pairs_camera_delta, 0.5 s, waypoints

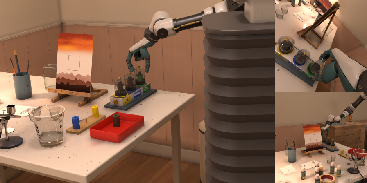R 7 -94 1903, 7 95 31, -90 -8 43, 49, tips 15 14 125, 24 78 126, 6 78 126, -10 40 64, -22 39 58. Base. Camera 1338, -6 -95 -31

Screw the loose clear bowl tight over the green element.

position x=+0 y=+0 z=+1 rotation rx=-2.8 ry=-35.5 rz=-11.6 grip=-1 thumb thumb_x=+0 thumb_y=+0 thumb_z=+0 index index_x=+0 index_y=+0 index_z=+0 middle middle_x=+0 middle_y=+0 middle_z=+0 ring ring_x=+0 ring_y=+0 ring_z=+2 little little_x=+0 little_y=+0 little_z=+2 | base forward=+0 left=+0 turn_left=+0.0
